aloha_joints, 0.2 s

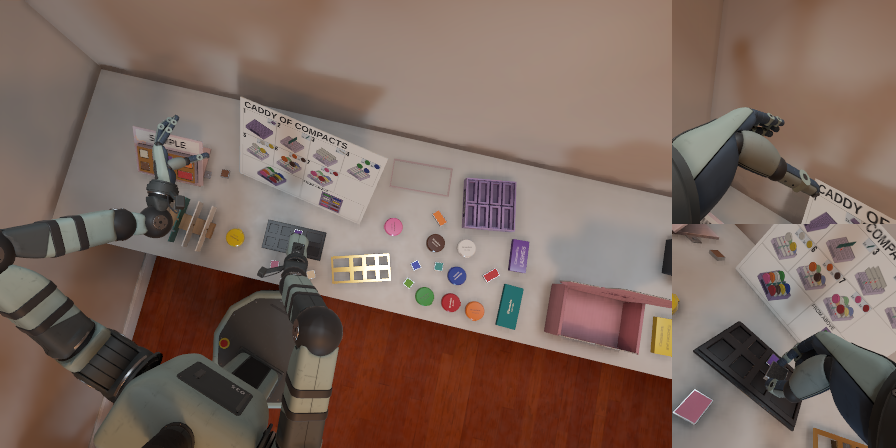R joints 110 -16 28 100 13 27 5, 457 65 62, -7 16 -98, 95 32 -2, 12, tips 12 22 104, 13 55 105, 5 38 53, -9 36 47. L joints 156 40 -7 132 -15 73 13, 545 345 396, 93 -20 -31, -32 -86 -40, 81, tips 13 10 103, 18 -89 104, 3 -89 105, -11 -90 102. Torso joints 825. Base. Camera 456 -93 1239, 10 7 -99, 51 -86 -1
[2.716, 0.692, -0.128, 2.310, -0.269, 1.276, 0.227, 1.00, 0.013, 0.010, 0.103, 0.018, -0.089, 0.104, 0.003, -0.089, 0.105, -0.011, -0.090, 0.102, 1.912, -0.284, 0.483, 1.748, 0.235, 0.479, 0.085, 0.15, 0.012, 0.022, 0.104, 0.013, 0.055, 0.105, 0.005, 0.038, 0.053, -0.009, 0.036, 0.047, 0.825, 0.000, 0.000, 0.000]

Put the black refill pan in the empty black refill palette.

[2.722, 0.703, -0.122, 2.311, -0.259, 1.273, 0.223, 1.00, 0.013, 0.010, 0.103, 0.018, -0.089, 0.104, 0.003, -0.089, 0.105, -0.011, -0.090, 0.102, 1.821, -0.271, 0.533, 1.691, 0.344, 0.505, 0.040, 0.00, 0.013, 0.034, 0.101, 0.015, 0.043, 0.102, 0.005, 0.038, 0.053, -0.009, 0.036, 0.047, 0.824, 0.000, 0.000, 0.000]
